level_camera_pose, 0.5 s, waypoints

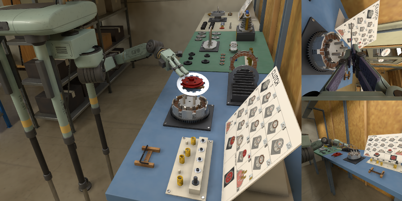R 109 433 1002, 48 29 -83, -1 -94 -34, 2. Base. Camera 605, -4 49 87, 100 8 0
R527608500548529417499406466002 B500500500

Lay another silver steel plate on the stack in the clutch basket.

R523616496547514413507401488000
